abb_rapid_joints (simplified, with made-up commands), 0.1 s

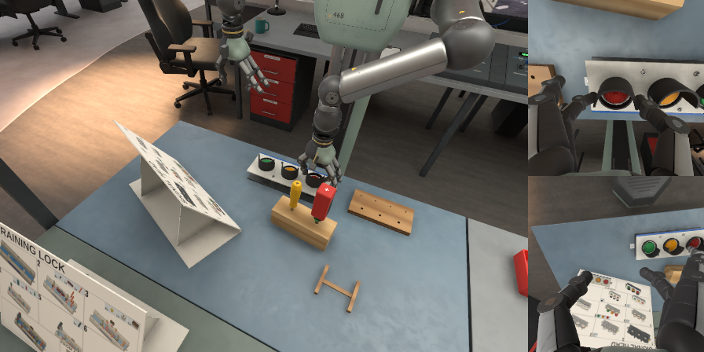R joints 128 54 -123 124 -77 18 67, 443 -279 317, 0 1 -100, 2 100 1, 70, tips 0 -45 145, 23 100 131, 0 43 147, -23 101 131. L joints 90 12 -117 90 -64 1 -105, 500 46 93, -1 1 -100, -5 -100 -1, 52, tips 0 36 144, 23 -78 145, 0 -34 146, -23 -78 145. Torso joints 832. Base. Camera 1148 154 759, -62 -28 -73, -44 90 2
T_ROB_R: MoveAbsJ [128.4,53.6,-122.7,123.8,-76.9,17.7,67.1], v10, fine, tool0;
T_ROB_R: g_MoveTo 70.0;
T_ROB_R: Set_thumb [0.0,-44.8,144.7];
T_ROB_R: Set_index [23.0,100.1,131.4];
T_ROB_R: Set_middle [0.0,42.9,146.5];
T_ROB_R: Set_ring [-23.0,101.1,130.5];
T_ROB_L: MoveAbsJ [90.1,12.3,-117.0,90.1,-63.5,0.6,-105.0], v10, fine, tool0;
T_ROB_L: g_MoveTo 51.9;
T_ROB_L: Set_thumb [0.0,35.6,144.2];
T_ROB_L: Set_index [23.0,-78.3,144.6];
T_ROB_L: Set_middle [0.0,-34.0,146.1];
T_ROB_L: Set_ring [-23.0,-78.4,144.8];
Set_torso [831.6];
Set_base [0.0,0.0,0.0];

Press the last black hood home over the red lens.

T_ROB_R: g_MoveTo 69.7;
T_ROB_R: Set_thumb [0.0,-45.2,145.0];
T_ROB_R: Set_index [23.0,104.0,127.5];
T_ROB_R: Set_middle [0.0,43.1,146.7];
T_ROB_R: Set_ring [-23.0,103.0,128.6];
T_ROB_L: MoveAbsJ [89.5,12.1,-117.3,89.5,-63.1,0.2,-105.3], v40, fine, tool0;
T_ROB_L: g_MoveTo 36.9;
T_ROB_L: Set_thumb [0.0,-4.2,128.6];
T_ROB_L: Set_index [23.0,-78.0,144.8];
T_ROB_L: Set_middle [0.0,21.7,115.2];
T_ROB_L: Set_ring [-23.0,-78.0,145.0];
Set_base [0.1,0.0,0.0];
